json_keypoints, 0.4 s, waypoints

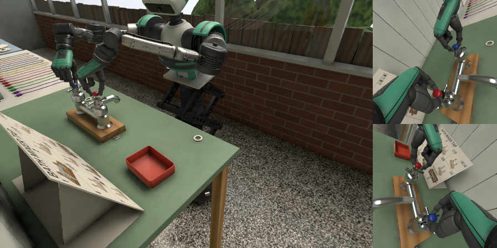R 613 -87 1012, 1 2 -100, 71 71 3, 8, tips 15 30 124, 17 60 126, 7 45 63, -10 41 56, -22 41 51. L 614 91 1027, 2 -3 -100, -71 70 -4, 8, tips 16 -30 124, 16 -61 125, 7 -45 62, -10 -43 56, -22 -42 51. Base. Camera 940 841 1380, -61 -56 -56, -66 75 -4
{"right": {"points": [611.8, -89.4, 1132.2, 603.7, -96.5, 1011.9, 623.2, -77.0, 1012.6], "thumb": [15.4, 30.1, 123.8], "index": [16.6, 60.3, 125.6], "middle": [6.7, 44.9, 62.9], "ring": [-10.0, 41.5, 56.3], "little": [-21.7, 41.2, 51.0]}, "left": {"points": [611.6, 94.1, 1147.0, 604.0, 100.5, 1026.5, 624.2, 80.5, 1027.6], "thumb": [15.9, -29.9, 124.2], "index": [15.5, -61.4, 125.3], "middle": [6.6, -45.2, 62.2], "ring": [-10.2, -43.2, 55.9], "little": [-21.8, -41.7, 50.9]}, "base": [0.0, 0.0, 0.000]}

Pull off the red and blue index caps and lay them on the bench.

{"right": {"points": [612.3, -89.4, 1134.7, 606.8, -93.9, 1014.5, 621.0, -79.8, 1015.0], "thumb": [17.9, 51.5, 116.3], "index": [19.5, 38.4, 116.7], "middle": [6.7, 45.2, 62.6], "ring": [-10.7, 43.3, 55.4], "little": [-21.2, 40.9, 50.9]}, "left": {"points": [611.6, 93.8, 1147.0, 607.0, 97.3, 1026.7, 621.2, 83.3, 1027.4], "thumb": [16.9, -40.2, 121.1], "index": [17.3, -50.8, 121.9], "middle": [6.6, -45.3, 62.1], "ring": [-10.6, -42.7, 55.5], "little": [-21.4, -41.7, 50.8]}}
